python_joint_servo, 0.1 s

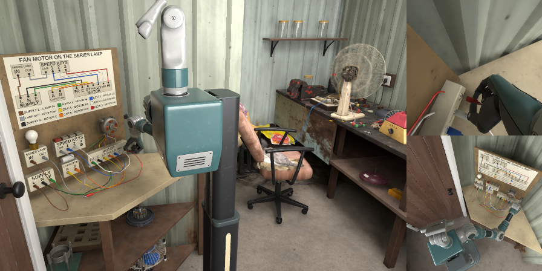R joints -26 38 67 73 31 -76 97, 146 -764 855, 61 -9 -79, -71 -50 -50, 1, tips 18 34 107, 19 56 108, 6 45 63, -10 43 56, -22 42 51. Torso joints 771. Base. Camera 248 788 1520, -31 -88 -35, -94 34 0
arm.servo_j([-0.446, 0.664, 1.170, 1.268, 0.538, -1.318, 1.700])
arm.gripper.move(0.001)
arm.move_thumb(0.018, 0.034, 0.107)
arm.move_index(0.019, 0.056, 0.108)
arm.move_middle(0.006, 0.045, 0.063)
arm.move_ring(-0.010, 0.043, 0.056)
arm.move_little(-0.022, 0.042, 0.051)
torso.move(0.771)
base.move(0.000, 0.000, 0.000)

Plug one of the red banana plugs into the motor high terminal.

arm.servo_j([-0.440, 0.674, 1.167, 1.250, 0.539, -1.314, 1.696])
arm.gripper.move(0.000)
arm.move_thumb(0.019, 0.039, 0.105)
arm.move_index(0.020, 0.052, 0.106)
arm.move_ring(-0.011, 0.043, 0.056)
